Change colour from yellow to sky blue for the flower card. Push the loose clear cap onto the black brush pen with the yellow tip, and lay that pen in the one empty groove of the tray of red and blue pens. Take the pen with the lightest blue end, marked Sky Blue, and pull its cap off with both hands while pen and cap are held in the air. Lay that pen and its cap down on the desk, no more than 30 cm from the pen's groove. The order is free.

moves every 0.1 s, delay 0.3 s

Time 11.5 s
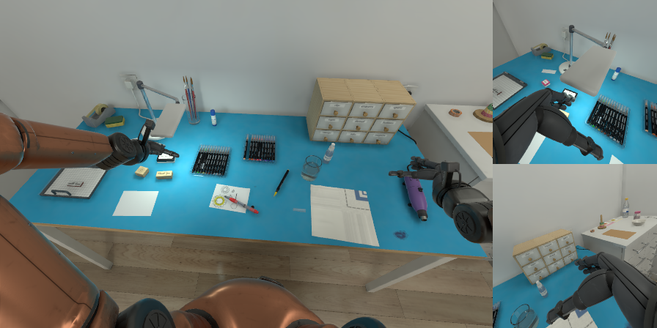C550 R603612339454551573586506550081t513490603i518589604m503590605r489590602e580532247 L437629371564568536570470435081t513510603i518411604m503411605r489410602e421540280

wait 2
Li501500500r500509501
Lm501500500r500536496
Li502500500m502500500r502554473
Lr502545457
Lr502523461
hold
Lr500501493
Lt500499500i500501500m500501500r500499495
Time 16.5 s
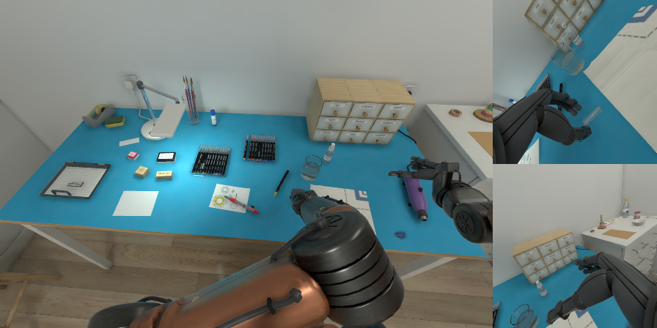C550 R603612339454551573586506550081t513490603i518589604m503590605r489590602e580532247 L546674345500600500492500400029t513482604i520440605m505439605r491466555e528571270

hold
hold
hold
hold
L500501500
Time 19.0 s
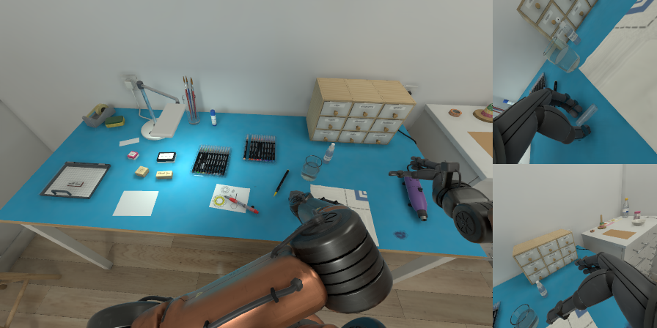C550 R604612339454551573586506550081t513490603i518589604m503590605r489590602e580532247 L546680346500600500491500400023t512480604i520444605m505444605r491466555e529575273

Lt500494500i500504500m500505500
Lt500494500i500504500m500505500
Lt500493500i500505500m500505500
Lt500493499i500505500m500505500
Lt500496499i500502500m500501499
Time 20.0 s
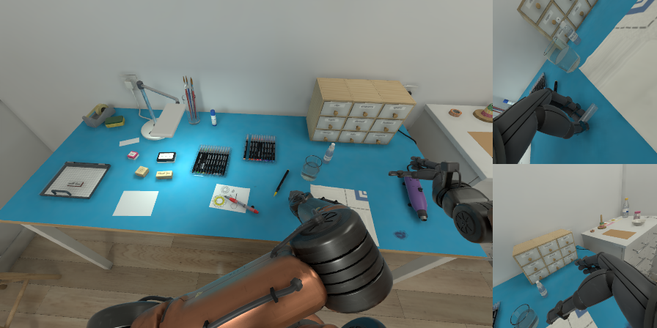C550 R603612339454551573586506550081t513490603i518589604m503590605r489590602e580532247 L546679346500600500491500400008t512474605i520452606m505454606r491466555e529575272

L500500500r500500498
L500498500
L500495500m500506497r500500498
L499492500
L499489500i499505498r500499498
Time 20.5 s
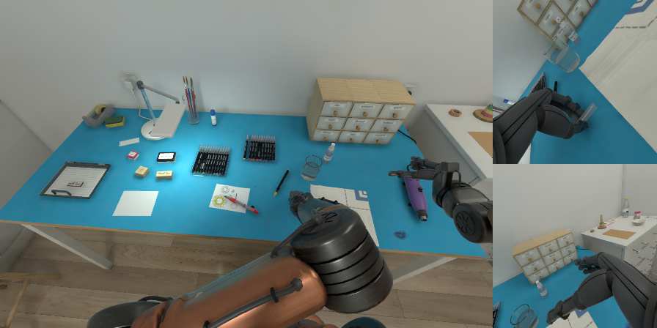C550 R603612339454551573586506550081t513490603i518589604m503590605r489590602e580532247 L546679346500600500491500400007t513472605i520452605m505453606r492466552e529575272

L500486500
L500487500
L500491500t500490497i500504499r500499498
hold
hold
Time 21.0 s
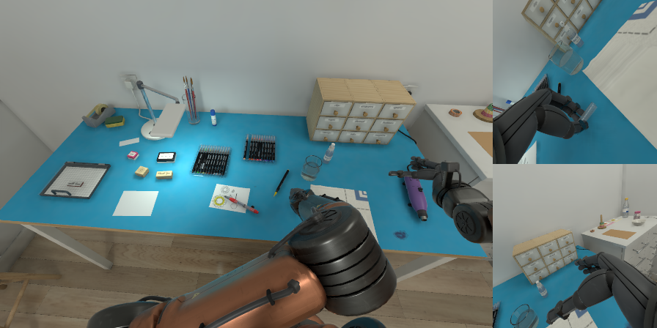C550 R603612339454551573586506550081t513490603i518589604m503590605r489590602e580532247 L546675346500600500491500400007t513472605i519452605m505454606r491465549e527571271

hold
hold
Ri501500500r500493501
Rm501500500r500468497
Ri502500500m502500500r501447476
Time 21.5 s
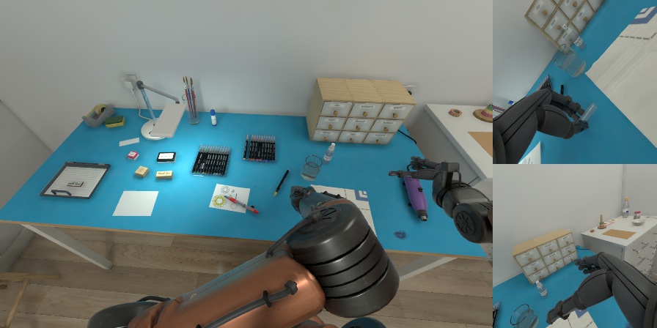C550 R603612339454551573586506550081t513490603i518589604m503590605r489590602e580532247 L546672346500600500491500400007t513472605i520452605m505454606r491464547e527570271

Rr502454458
Rr502475461
Rr501494477
hold
Rr500500495
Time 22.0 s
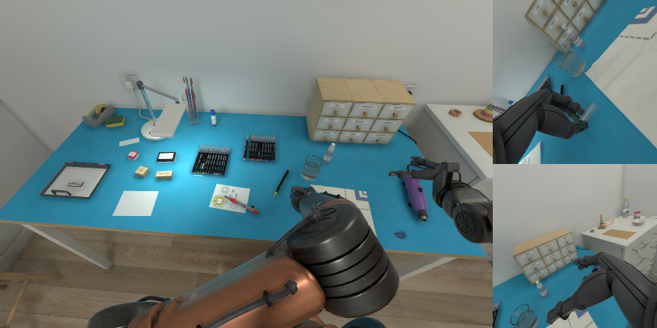C550 R603612339454551573586506550081t513490603i519589604m505590605r491539582e580532247 L546673346500600500491500400007t513472605i520452605m505454606r491464547e527570271

Rt500511501i500486501m500488500r500500496 L498497500t500489496i499505498r500499500
Rt500512501 L496492500
R500500502499501499500t500513501i500487500m500488500 L492486500500500498500
R498501507497504498500t500511500i500490500m500488500 L487479501499501496500t501488497
R496502511495506497500t500512500i500488500m500488500 L482479502498501493500
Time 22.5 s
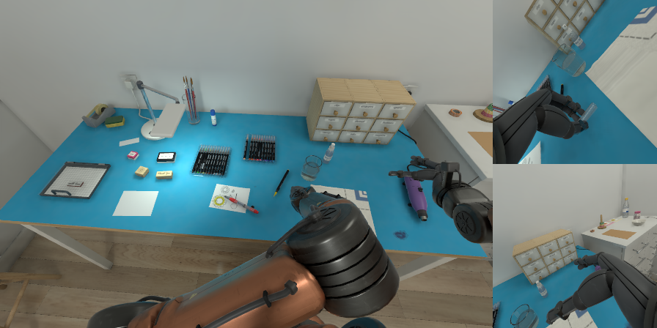C550 R603612339454551573586506550081t513490603i520589604m505589605r492533558e580532247 L546672346500600500491500400007t513472605i520452605m505454606r491464547e527569271

R495502513493507497500t500512500i500488500m500488500 L481483502498501491500
R496503514493508497500t500511500i500493500m500489500 L481486501498501489500
R495503514493508497500t500505500i500495500m500495500 L482486501498500489500
R494503514492508497500t500503500m500496500 L482488502498500489500
R493503514492508497500t500499500i500499500m500499500 L483490501498501489500
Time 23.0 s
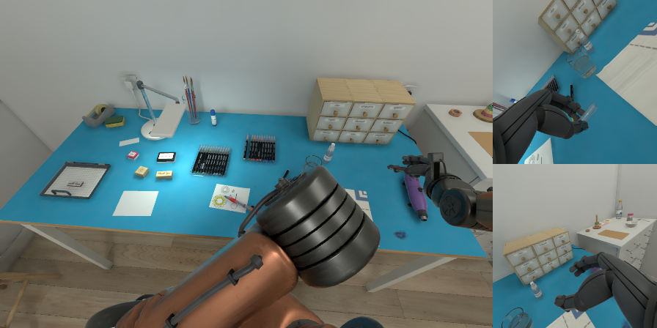C550 R603613343461557572590506543042t513511605i520565606m505567605r492533556e580532248 L539663347510600498490499401007t512472605i520453605m505454606r491463547e516557277

R491504514492508497500t500504499i500497499m500496499r500501499 L483491501498501489500
R491504514492508498500t500501500i500499500m500499500r500501500 L483491502498501489500
R491504514492508498500t500505499i500498499m500498499r500500499 L483491502498501488500e461493519
R487505516491510497500t500499500i500501500m500501500r500500501 L480490502498501486500e457495519
R480507520488513497500t500501500 L474487501497502482500e442497523
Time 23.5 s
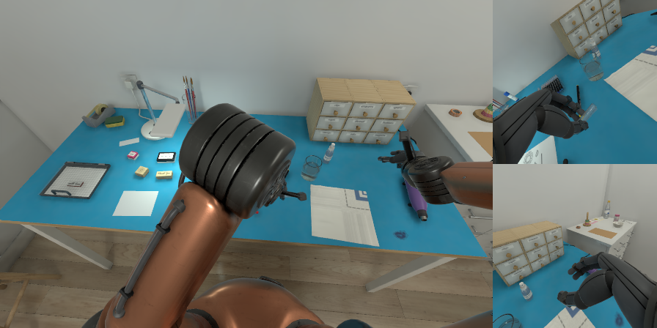C550 R600615350473568568595506531032t513516605i520560605m505561605r492533556e578532255 L531657347528596495489498401007t512472605i520453605m505454606r491463547e496547290

R472508523486514497500 L468484503496502478500
R463509523485515498500 L463483504496502475500
R456510521484516499500 L460481503496502473500
R452510517484515500500e470518545 L458480503495502472500
R451510513485514501500 L458481503495503471500
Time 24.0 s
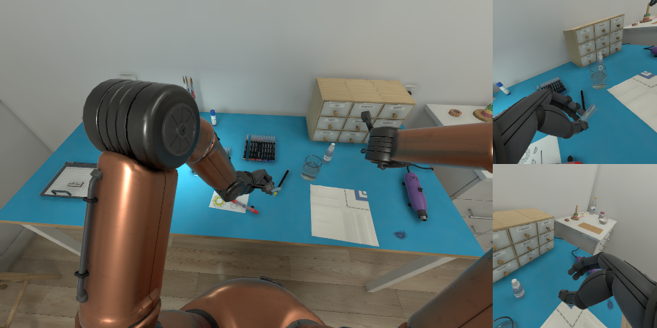C550 R590619361491582556600505508028t513519604i520559605m505560605r492534556e574535270 L518650348557581489485497401006t513472605i520453605m505454606r491463547e467544301

R452512509486513501500 L458482502495503471500
R454516507488512502500 L460482502495503471500
R458523504490510502500 L464483502495503473500
R462529502492509502500 L468485501496502476500
R465534501493508502500 L476488501497502482500
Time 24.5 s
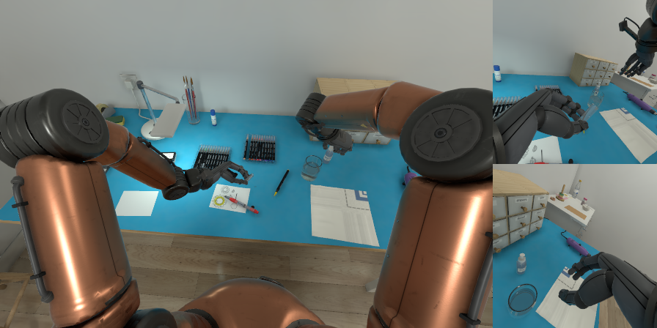C550 R565625369503595531598503480028t513519604i520559605m505560605r492534556e559545294 L497638350590540481480498402006t513472605i520453605m505454606r491463547e434553306

R466537500493507502500 L485493501498501489500
R468538500493506502500 L493496500499501494500
R471538500494506502500
R477538499495506502500 L500500500
R483537499495506502500
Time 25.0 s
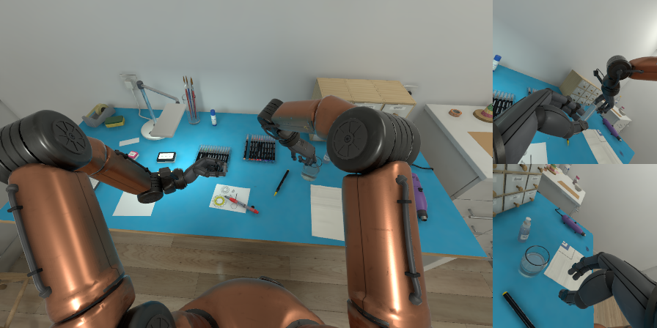C550 R544642370503599514593502464028t513519604i520559605m505560605r492534556e545562309 L482629351597502476476500403006t513472605i520453605m505454606r491463547e423562308

R491533500495505502500
R497529501496504501500
R500521500498502501500
R500514500499501501500
R500507500
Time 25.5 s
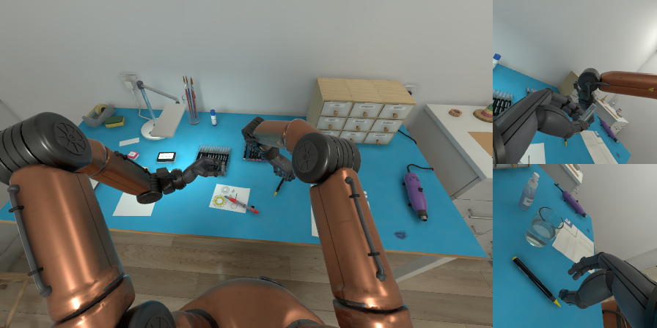C550 R533662369501600503588500453028t513519604i520559605m505560605r492534556e537581318 L482629351597500476476500403006t513472605i520453605m505454606r491463547e422563308

hold
hold
hold
hold
R500503500
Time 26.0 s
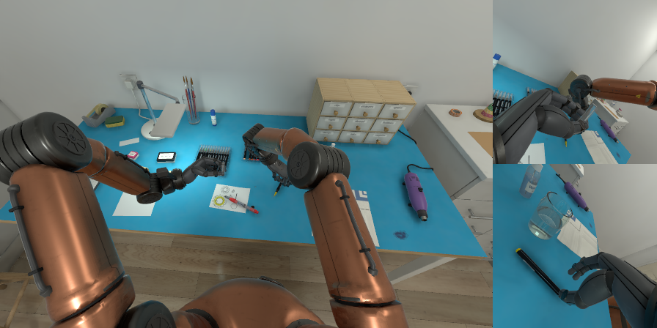C550 R532669370500600500587500451028t513519604i520559605m505560605r492534556e536588319 L482629351597500476476500403006t513472605i520453605m505454606r491463547e422563308

R500508501
R501514502
R501516503
R500513502
R500508501500500500500
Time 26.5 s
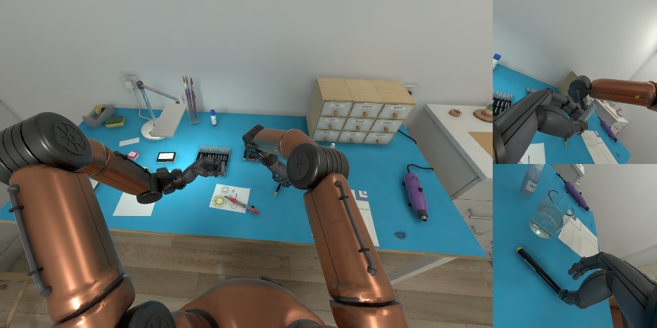C550 R532671370500600500587500451028t513519604i520559605m505560605r492534556e536589319 L482629351597500476476500403006t513472605i520453605m505454606r491463547e422563308

R500504500
hold
hold
hold
R500501500
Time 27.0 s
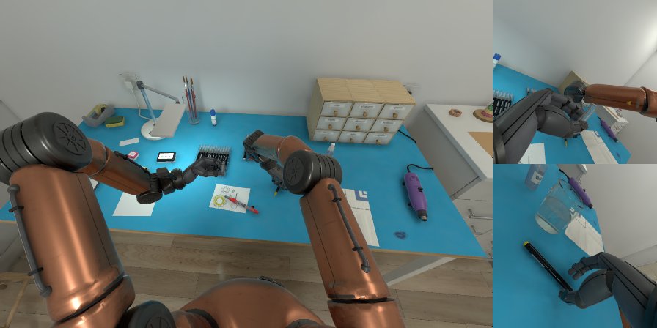C550 R533677371500600500587500451028t513519604i520559605m505560605r492534556e535595320 L482629351597500476476500403006t513472605i520453605m505454606r491463547e422563308

R500502500
R500503499
R500504499
R500505499
R501505499
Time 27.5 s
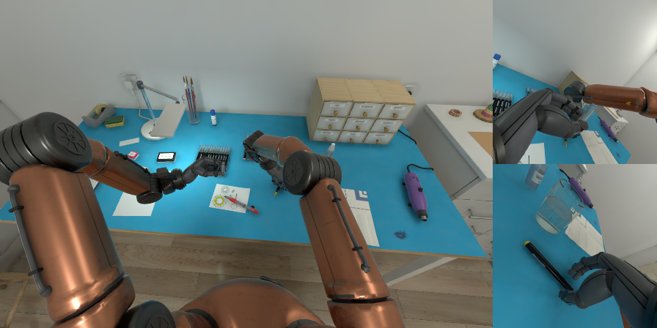C550 R533677371500600500587500451028t513519604i520559605m505560605r492534556e535595320 L482629351597500476476500403006t513472605i520453605m505454606r491463547e422563308

R501504499
R500500500
hold
hold
hold
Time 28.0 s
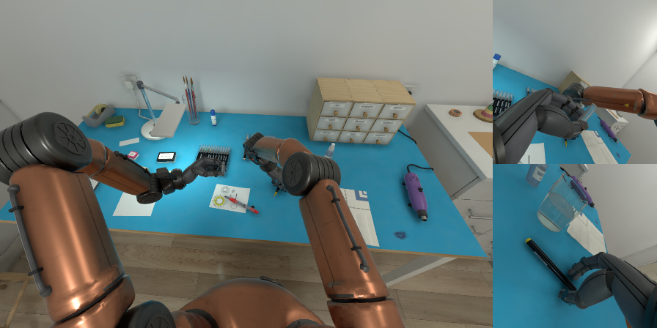C550 R533679371500600500587500451028t513519604i520559605m505560605r492534556e535596321 L482629351597500476476500403006t513472605i520453605m505454606r491463547e422563308

Rt500499500 Lt502488496m500507496
hold
hold
hold
Rm500499500
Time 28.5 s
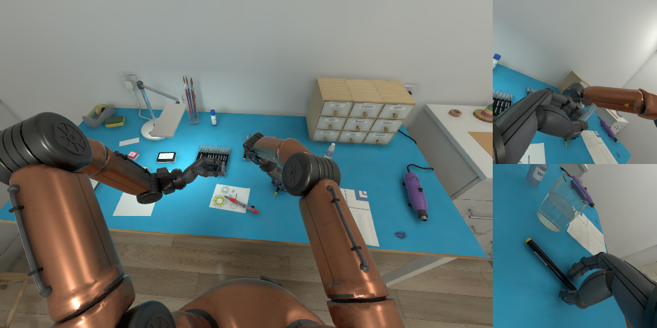C550 R533679371500600500587500451028t513519604i520559605m505560605r492534556e535596320 L482629351597500476476500403006t513472605i520453605m505454606r491463547e422563308

R500501499t500504500i500496500m500496500 Lm499505497
hold
Rm500496500
Rt500504500i500496500m500496500
Rt500504500i500496500m500496500
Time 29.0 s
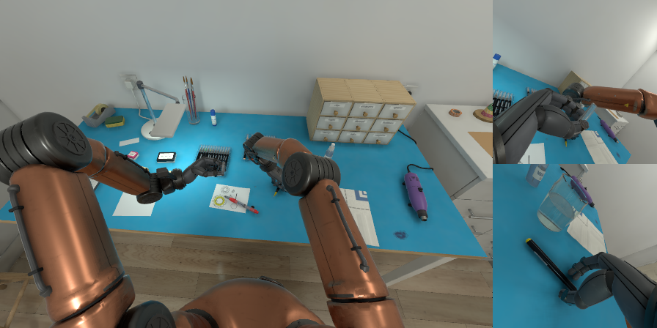C550 R533679371500600500587500451027t513519604i520559605m505559605r492534556e535596320 L482629351597500476476500403006t514472605i520453605m506454605r491463547e422563308

Rt500504500i500496500m500496500
Rt500505500i500496500m500496500
Rt500505500i500496500m500496500
Rt500505500i500496500m500496500
Rt500506500i500496500m500495500
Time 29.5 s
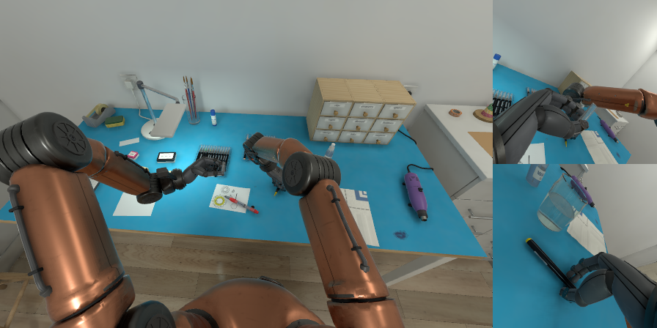C550 R533679371500600500587501451018t513522605i520553605m505553605r492534556e535596320 L482629351597500476476500403006t514472605i520452605m506454605r491463547e422563308

Rt500506499i500496500m500495500
Rt500503499i500495500m500495500
Rt500505498i500499499m500499499r500500499
Rt500510497i499498498m500498498r500500498
Rt501514496i499498498m500497497 Lt499488496i498505498m499506498
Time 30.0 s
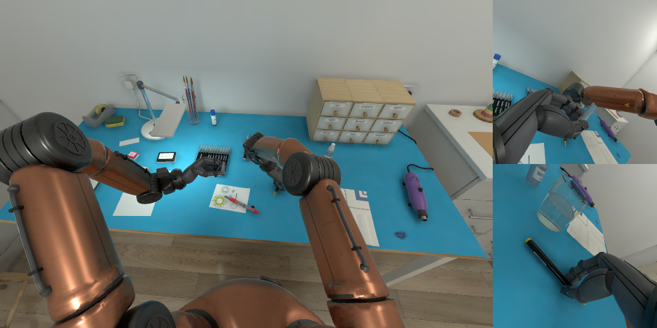C550 R533679371500600501587501451009t513526605i520548605m505547605r492534556e535596320 L482629351597500476476500403006t514472605i520452605m506454605r491463547e422563308

Rt501512497i499497499m500496498r500500497
Ri499496499
Rr500500498
R501500500r500500498
R501499500
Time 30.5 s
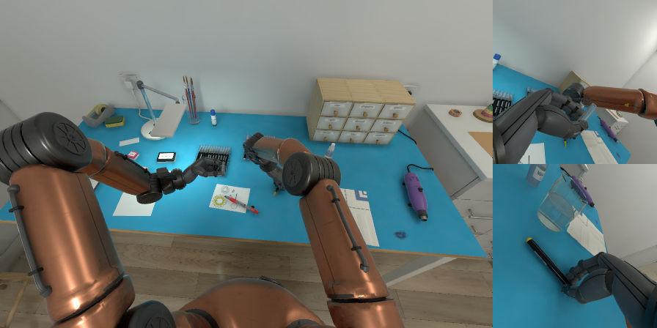C550 R533679371500600500587500451006t513528604i520547605m506547605r492534554e535596320 L482629351597500476476500403006t513472605i519452605m505453605r491463547e422563308

R501496500r500500498
R500493500
R499490499r500500498
R500487499
R500486500
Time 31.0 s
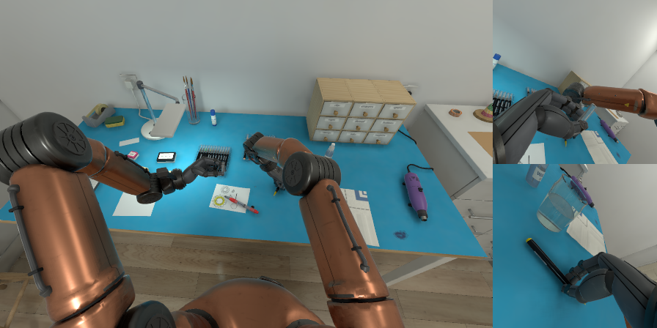C550 R533679371500600500587500451006t513528605i520547605m506547605r492534551e535596320 L482629351597500476476500403006t512472605i519452605m505453605r491463547e422563308

R500489500r500501498
R500493500
hold
hold
R500499500r500501499
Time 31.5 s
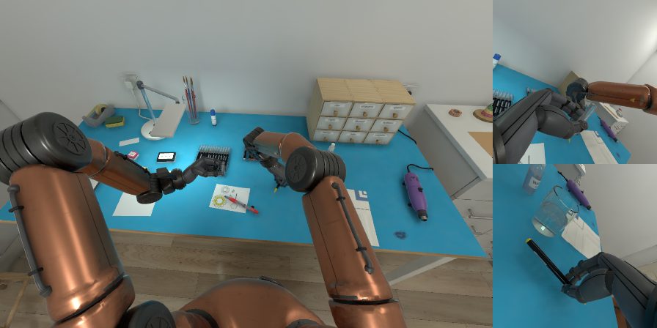C550 R533673370500600500587500451006t513528605i520547605m506547605r492534549e536591320 L482629351597500476476500403006t512472605i519452605m505453605r491463547e422563308

R500495499500502502500
R500490498500504505500
R500482497500507509500
R501476496499511513500i499495498m499494497
R501475495499514516500
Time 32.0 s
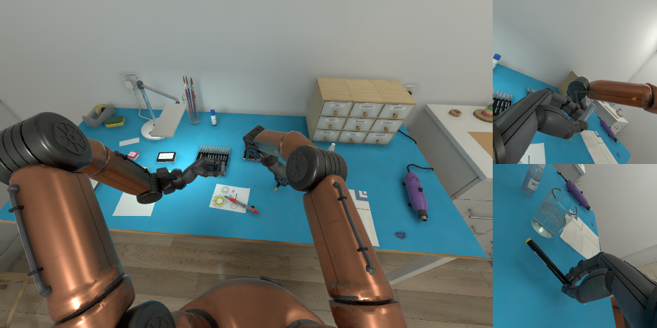C550 R533671370499600500587501450006t513528605i520547605m506547605r492536547e537590320 L482629351597500476476500403006t512472605i519452605m505453605r491463547e422563308

R501478495499516519500
R501482494498517520500
R501485493498517521500e543497494
R500487494499517522500e550504492 Li500504499m500507497
R501488494499518522500e550507489
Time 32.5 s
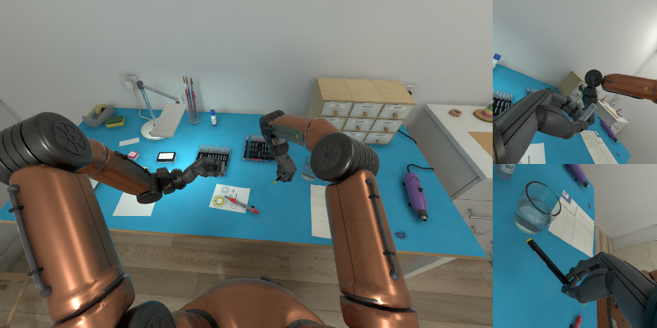C550 R532660368474596502571521433006t513528605i519547605m505547605r492536546e549581318 L482629351597500476476500403006t512472605i519452605m505453605r491463547e422563308

R500488493498518521500e549512486
R500487493498518521500e549517484
R499489493499518522500e548521481
R499491492499518522500e546527479
R498494492499517522500e543536477
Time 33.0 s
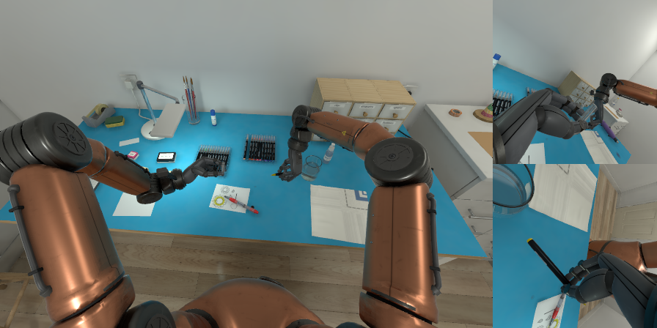C550 R531652365440579514532540414006t513528605i519547605m505546605r492536546e574583312 L482629351597500476476500403006t512472605i520452605m506453606r491463547e422563308

R498498492499517522500e539544475
R498502491499518521500e535545471 L502500500e500500500
R497504491499518521500e529546469 L506500502e503501502
R496505491499518522500e523549468 L515501504
R496506491499518522500e518549466 L524502507
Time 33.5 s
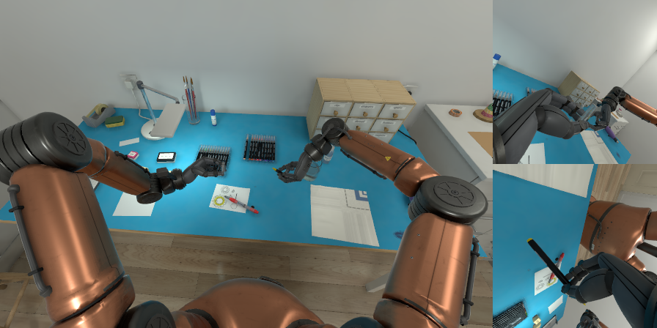C550 R529647362422551537485541410006t513528605i519547605m505546605r492536546e599600300 L482629351597500476476500403006t512472605i520452605m506453606r491463547e422563308

R496506490498518522500e511554463 L532503509
R496506490499517521500e504554464 L538504511
R496508492499516520500 L541503511t501489497m499508496
R496510493499514518500 L540503511
R496512495499511513500 L536503508
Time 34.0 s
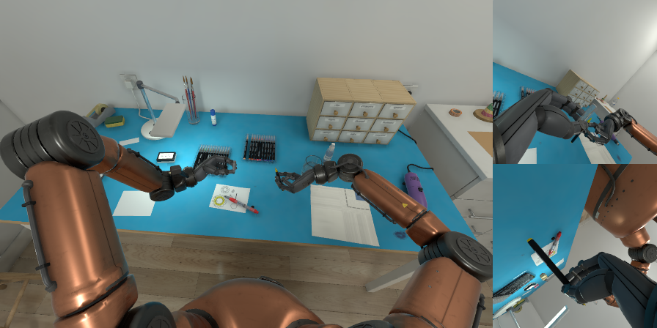C550 R528648358425520563441524423006t513528605i519547605m505546605r492536546e610626281 L491630354597500476476500403006t512472605i520452605m506453606r491463547e427565311

R497513497500508509500 L533504506
R498511498500505506500t500511497m500496498 L529503502
R499508499500502503500 L525503500
R500504499 L522503499
L519502498
